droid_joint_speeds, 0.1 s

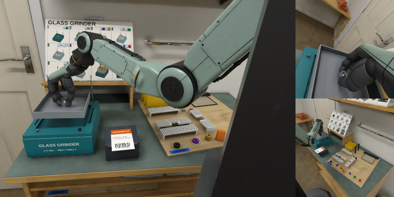R joints -78 29 74 13 -67 -21, 160 684 161, 1 2 -100, -14 99 2, 13, tips 20 40 148, 31 73 149, 8 71 150, -14 52 67. Torso joints 768. Base. Camera -291 122 509, 81 38 -44, 44 -90 5

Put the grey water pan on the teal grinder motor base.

[0.00, -0.03, -0.17, 0.02, 0.20, -0.05, 1.00, 0.000, 0.000, 0.000, 0.000, 0.000, 0.000, 0.000, 0.000, 0.000, 0.000, 0.000, 0.000, 0.000, 0.000, 0.000, 0.00]
